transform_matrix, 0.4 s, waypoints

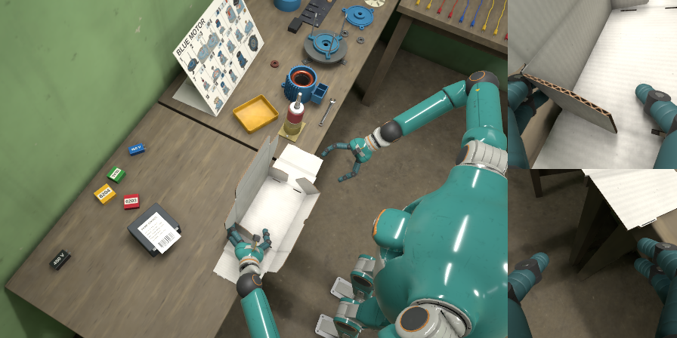R 363 -274 784, 53 53 -66, 84 -46 29, 93, tips 0 -56 146, 12 54 147, -12 54 146. L 518 100 831, 40 -79 -47, -92 -30 -27, 92, tips 0 55 145, 12 -54 147, -12 -55 147. Base. Camera 356 508 2086, 18 -43 -89, -89 -46 5
right matrix: 0.149 0.836 0.528 0.363 0.708 -0.463 0.534 -0.274 0.691 0.294 -0.660 0.784; gripper: 0.093; thumb: 0.000 -0.056 0.146; index: 0.012 0.054 0.147; middle: -0.012 0.054 0.146
left matrix: -0.071 -0.916 0.395 0.518 -0.539 -0.298 -0.788 0.100 0.839 -0.269 -0.473 0.831; gripper: 0.092; thumb: 0.000 0.055 0.145; index: 0.012 -0.054 0.147; middle: -0.012 -0.055 0.147
base: 0.000 0.000 0.000

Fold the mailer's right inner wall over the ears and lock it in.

right matrix: 0.153 0.836 0.527 0.367 0.708 -0.465 0.532 -0.238 0.690 0.291 -0.663 0.784; gripper: 0.092; thumb: 0.000 -0.055 0.145; index: 0.012 0.055 0.147
left matrix: -0.096 -0.902 0.420 0.515 -0.575 -0.295 -0.763 0.103 0.813 -0.315 -0.491 0.808; gripper: 0.100; thumb: 0.000 0.063 0.145; index: 0.012 -0.051 0.147
